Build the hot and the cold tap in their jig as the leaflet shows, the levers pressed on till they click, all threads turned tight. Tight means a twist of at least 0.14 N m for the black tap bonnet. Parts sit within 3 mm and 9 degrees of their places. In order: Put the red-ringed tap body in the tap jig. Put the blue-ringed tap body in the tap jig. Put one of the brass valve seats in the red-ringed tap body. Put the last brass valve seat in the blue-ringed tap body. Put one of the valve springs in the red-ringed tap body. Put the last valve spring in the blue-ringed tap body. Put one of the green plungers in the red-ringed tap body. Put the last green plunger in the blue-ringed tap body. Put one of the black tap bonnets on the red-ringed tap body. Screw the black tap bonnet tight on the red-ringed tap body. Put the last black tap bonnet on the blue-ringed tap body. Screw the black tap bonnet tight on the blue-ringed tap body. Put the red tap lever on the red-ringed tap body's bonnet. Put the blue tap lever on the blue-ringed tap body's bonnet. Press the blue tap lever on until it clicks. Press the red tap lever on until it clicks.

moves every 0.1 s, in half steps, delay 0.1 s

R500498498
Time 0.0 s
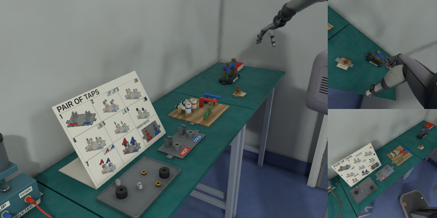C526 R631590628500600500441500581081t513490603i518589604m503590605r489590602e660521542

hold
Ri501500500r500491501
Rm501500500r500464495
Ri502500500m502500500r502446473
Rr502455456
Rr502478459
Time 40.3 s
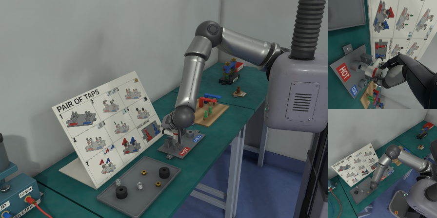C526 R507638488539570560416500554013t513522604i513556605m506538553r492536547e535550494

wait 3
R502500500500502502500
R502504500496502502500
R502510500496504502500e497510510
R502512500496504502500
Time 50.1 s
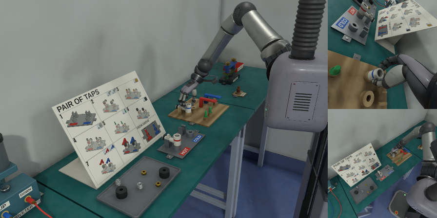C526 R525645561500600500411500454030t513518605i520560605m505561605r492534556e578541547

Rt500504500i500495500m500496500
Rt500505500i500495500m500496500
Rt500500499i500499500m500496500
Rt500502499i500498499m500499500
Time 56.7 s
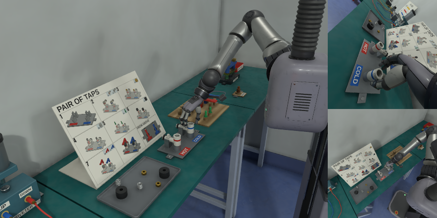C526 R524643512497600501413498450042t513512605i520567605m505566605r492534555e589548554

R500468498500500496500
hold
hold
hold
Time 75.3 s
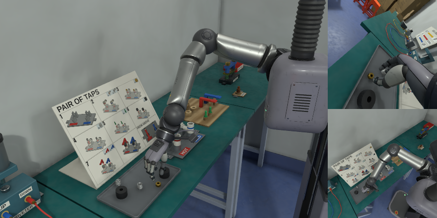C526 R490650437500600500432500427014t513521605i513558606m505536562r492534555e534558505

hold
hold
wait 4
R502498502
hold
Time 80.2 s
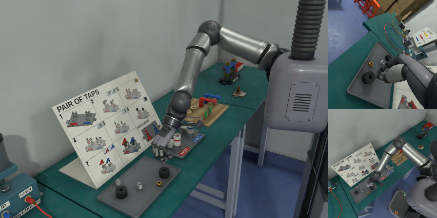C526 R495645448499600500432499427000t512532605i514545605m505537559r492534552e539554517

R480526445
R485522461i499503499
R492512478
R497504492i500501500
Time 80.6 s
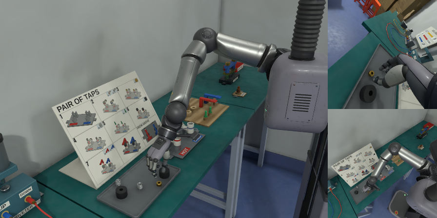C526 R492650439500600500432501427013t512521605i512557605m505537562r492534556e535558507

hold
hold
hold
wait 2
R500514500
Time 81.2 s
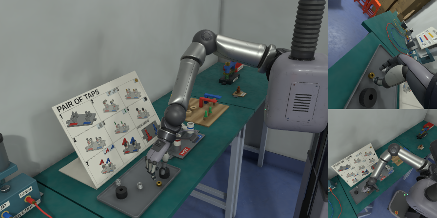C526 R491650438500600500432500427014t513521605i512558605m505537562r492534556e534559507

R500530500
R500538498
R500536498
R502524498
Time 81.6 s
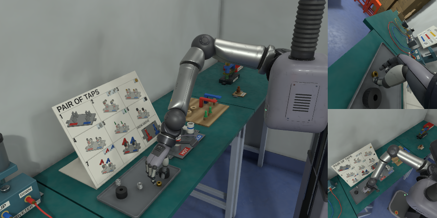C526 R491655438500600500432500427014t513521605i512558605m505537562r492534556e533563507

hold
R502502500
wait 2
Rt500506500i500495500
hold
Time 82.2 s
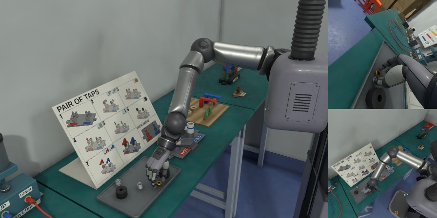C526 R491658438500600500432500427014t513521605i512558605m505537562r492534556e533567507

Ri500495500
Rt500505500i501494500
Rt500501500i500497500
Rt501505498i501495498m500500499r500500499
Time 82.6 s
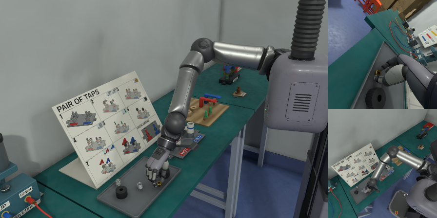C526 R491658438500600500432500427007t513526605i513554606m505537562r492534556e533567507

Rt501506498i501495498m500500497r500500497
Rt501509498i501493498
Rm500500497
Rm500500497r500500498
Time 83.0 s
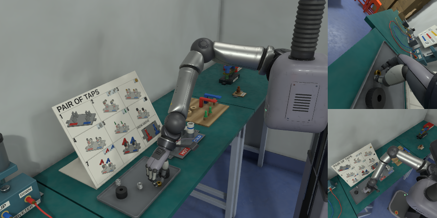C526 R491658438500600500432500427006t513527604i513553605m505537560r492534553e533567507

Rt500507498r500500498
hold
Rm500500498r500501498
hold
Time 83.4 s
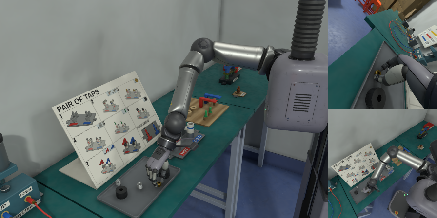C526 R491658438500600500432500427005t513527605i513553606m505537557r492534551e533567507

R502484500
R502460504
R509440519
R521432547
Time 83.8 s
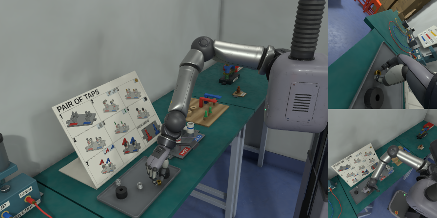C526 R491655438500600500432500427005t512527605i513553606m505537556r492535550e533564507

R535440574498500500500
R543452595498500502500
R548462607
R550468611e570454583
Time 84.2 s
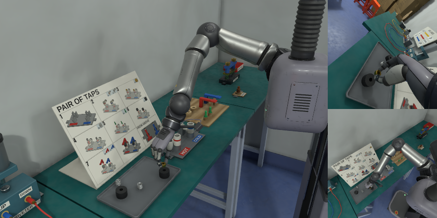C526 R496644450499600500432499427005t512527605i513553606m505537556r492535550e540554519

R552470611500500500500e577448569
R552472609e580442554
R552474611500500500500e583438540
R550478613e580434520
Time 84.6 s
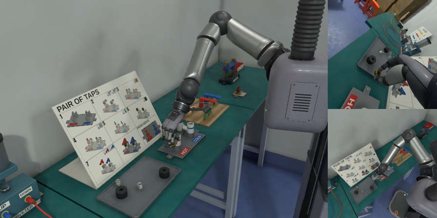C526 R505639470498600499432498427005t512527605i513553606m505537556r492535550e554546533

R550484613500500500500e573434505
R548490615e564440495
R550494613500500500500e554450492
R548496607e545460491
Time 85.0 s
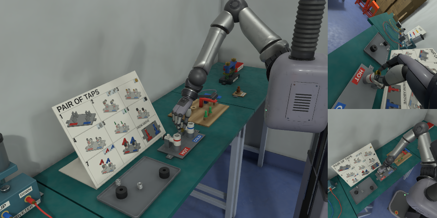C526 R514636491497600498432497427005t512527605i513553606m505537556r492535550e568535537

R539496594
R529500572
R519506549t502507498
R512516529
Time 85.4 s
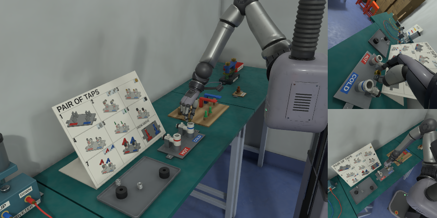C526 R522635508497600497432496427005t512527605i513553606m505537556r492535550e575529536

R507518516
hold
hold
R500500498
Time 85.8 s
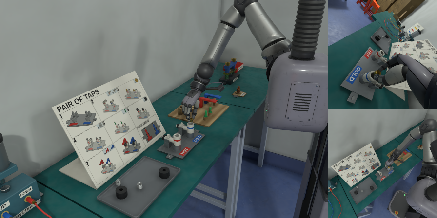C526 R524638512497600498432497427005t513527605i513553606m505537556r492535550e575531538

hold
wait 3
R498498496
Rt500506498
hold
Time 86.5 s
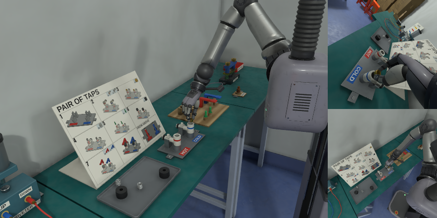C526 R523638512497600498432497427005t514527605i513553606m505537556r492535550e575531538

hold
hold
hold
hold
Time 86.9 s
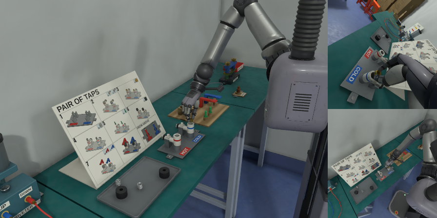C526 R523638512497600498432497427006t513527604i513553606m505537556r492535550e575531538

R500506500
R500512502
R500516502
R502516500
R502512500
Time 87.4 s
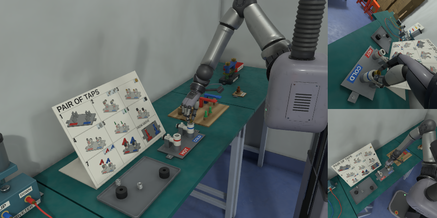C526 R523640513497600498432497427006t513527604i513553606m505537556r492535550e575533539

hold
R500500498
hold
hold
hold
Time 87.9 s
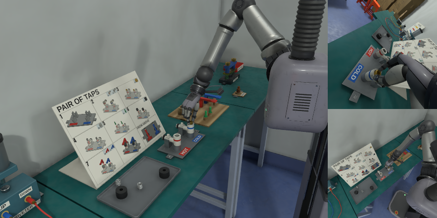C526 R523641513497600498432497427006t513527604i513553606m505537556r492535550e574534540

Re491494489
Re480488475
Rt500506499e470482466
Rt500503499i501497499e474486470
Rt500499500i500501500
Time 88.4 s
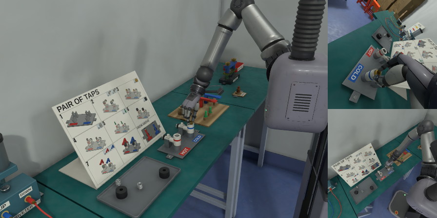C526 R523641513498600498432497427006t513527604i513553606m505537556r492535550e571532537

Rt500499500i499502500
Rt500497500i499503500
Rt501496500i500504500
Rt500496500i500504500m500500502r500499502
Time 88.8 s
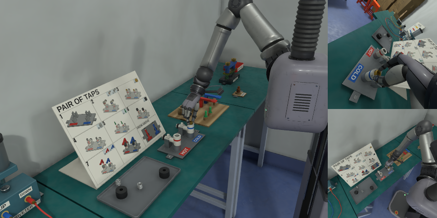C526 R523641513497600498432497427008t513525605i512555606m505537556r492535550e570531535

Rm500500504r500499503
Ri500501500m500500504r500499504
Rm500500504r500500503
Rr500500503
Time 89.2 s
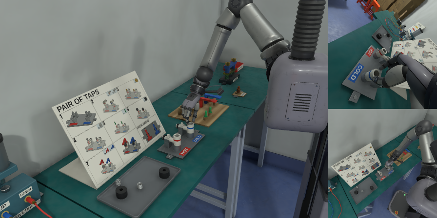C526 R523641513497600498432497427014t513521605i513559606m505537559r492534553e570531535

hold
Rm500500502
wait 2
R500488494
R497474490
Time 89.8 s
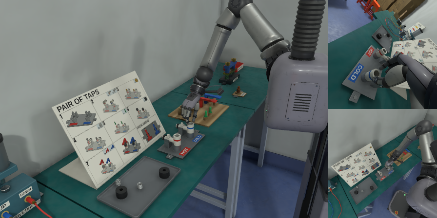C526 R523641513497600498432497427014t513521605i513559606m506537563r492534556e570531535

R488470479
R479478461
R464488440
R450494419
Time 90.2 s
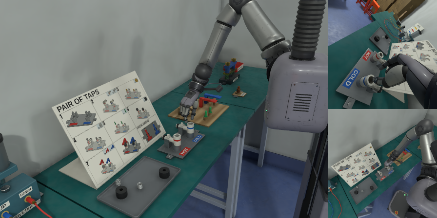C526 R521637508497600498432497427014t513521605i513559606m506537563r492534556e569528530

R439496402
R434498390e450520475
R434500386500500498500e444528474
R434504386e439532466
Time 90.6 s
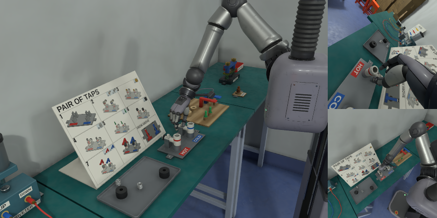C526 R510637491498600499432498427014t513521605i513559606m506537563r492534556e562530526

R432510389502500500500e435534454
R432516389
R432522389500500500500
R432526389
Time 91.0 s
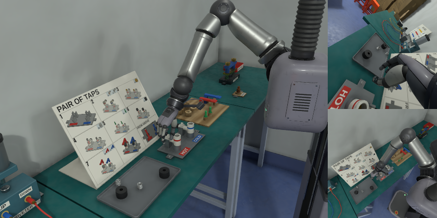C526 R498639471499600500432499427014t513521605i513559606m506537563r492534556e550535517

R434528390500500500500
R434530390
R434528394
R435526400500500500500
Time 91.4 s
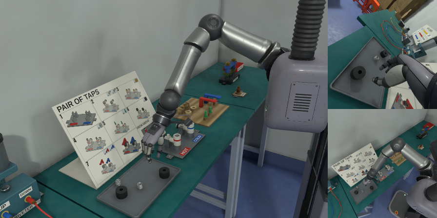C526 R486645451500600500432500427014t513521605i513559606m506537563r492534556e539546507

R444522416
R457518435
R473512458
hold
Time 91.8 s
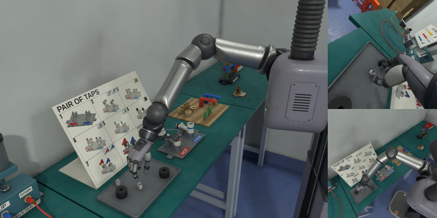C526 R476649436500600500432500427014t513521605i513559606m506537563r492534556e532562500

hold
hold
hold
hold
hold
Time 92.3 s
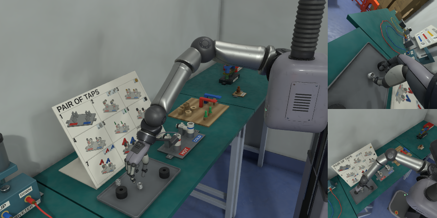C526 R475649435500600500432500427014t513521605i513559606m506537563r492534556e532564498

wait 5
R504512500
R504526500
R504536500
R502532498
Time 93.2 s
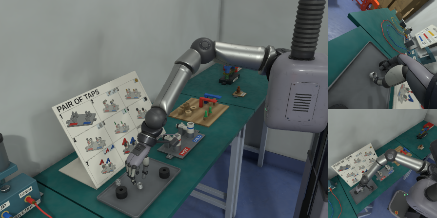C526 R476652435500600500432500427014t513521605i513559606m506537563r492534556e531564498

R502520498
hold
R502502500
hold
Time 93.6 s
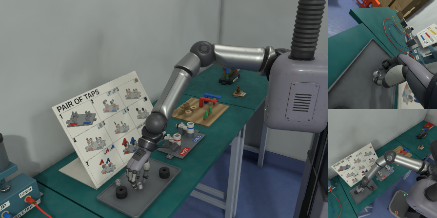C526 R476656435500600500432500427014t513521605i513559606m506537563r492534556e531567496

hold
Rt500504500i500494500
Rt500505500
Ri500494500
Rt500505500i501493500
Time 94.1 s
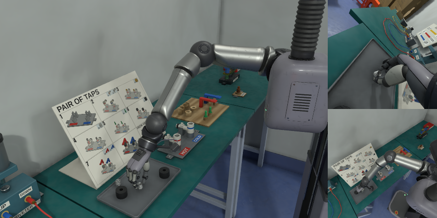C526 R476656435500600500432500427008t513524605i513554606m506537563r492534556e531567496

Rt500505500i501493500
Rt500502499i501496499
Rt500506498i501493497m500500498r500500498
Ri501494497m500500497
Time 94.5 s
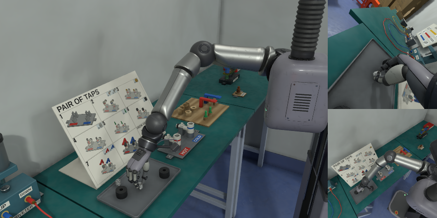C526 R476656435500600500432500427006t513525605i513551606m506537563r492534556e531567496

Rt501510498i501492498r500500497
Rt501509498m500500497
hold
Rm500500497r500500498
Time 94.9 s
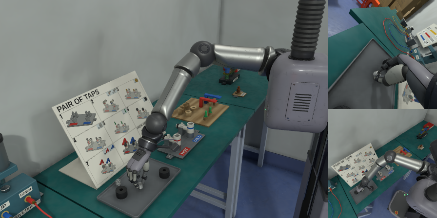C526 R476656435500600500432500427005t513526605i513551606m506537559r492534553e531567496

hold
hold
R502472502m500500498r500501498
R507446510
R522432534
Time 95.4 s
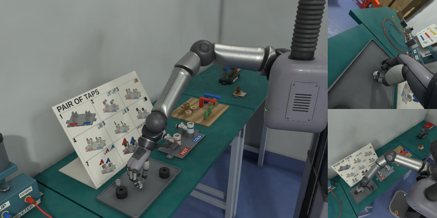C526 R476654435500600500432500427005t513526605i513551606m506537556r492535550e531566496

R541436563
R554450588
R563462600
R568472607498500500500
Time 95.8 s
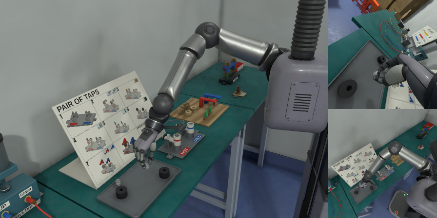C526 R483643447499600500432499427005t513526605i513551606m506537555r492535549e536553504

R570474609
R570474609
R570476609500500500500e575488619
R568478607e588516638
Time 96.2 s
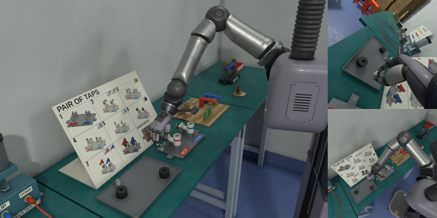C526 R495638467499600499432498427005t513526605i513551606m506537555r492535549e546541517

R563478602e600536639
R554484584500500500500e594542616
R543492563
R529506540
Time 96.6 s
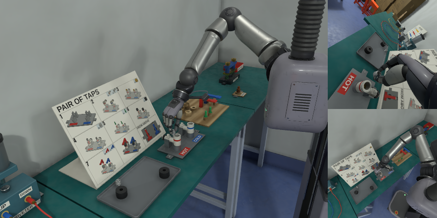C526 R506635485498600498432497427005t513526605i513551606m506537555r492535549e563545541

R516516523
R507516510
hold
hold
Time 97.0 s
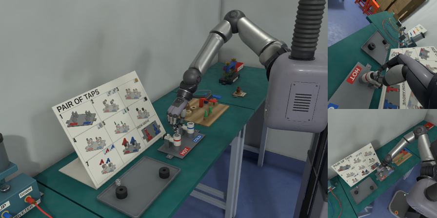C526 R509637489498600498432498427005t513526605i513551606m506537555r492535549e568548546

hold
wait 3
R500500496t502508498
hold
hold
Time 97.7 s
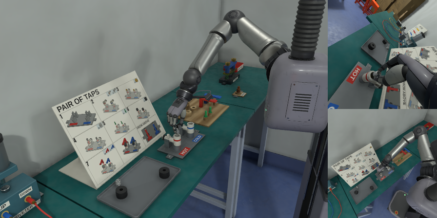C526 R508637489498600498432498427005t513526605i513551606m506537555r492535549e568548546

hold
R500498498
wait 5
R500506498
R500514500
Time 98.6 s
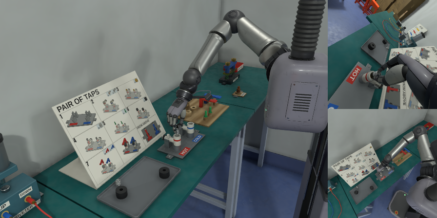C526 R508637489498600498432498427005t514526605i513551606m506537555r492535549e568548546

R500520500
R500518498
R502512498
R502506498
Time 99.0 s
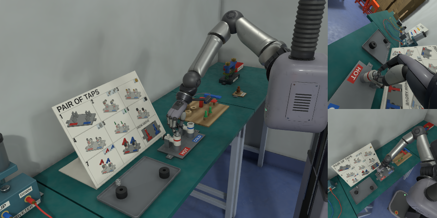C526 R508640489498600498432498427005t514526605i513551606m506537555r492535549e566548545

hold
hold
hold
Rt500504499i500496499
Rt500501500i500499500
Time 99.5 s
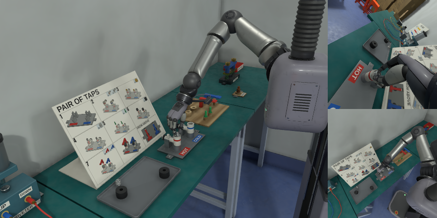C526 R508641489498600498432498427005t514526605i513551606m506537555r492535549e565548544

Rt500498500i500501500
Rt500497500i500503500
Rt500496500i500504500
Rt500494499i500508499m500500502r500500502
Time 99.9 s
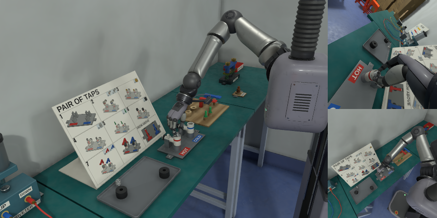C526 R508641489498600498432498427009t514524605i513553606m506537555r492535549e565548544

Rt500497500i500506499m500501503r500499504
Rt499499500i499503499m500500503r500499504
Rm500500505r500499504
Ri500499500
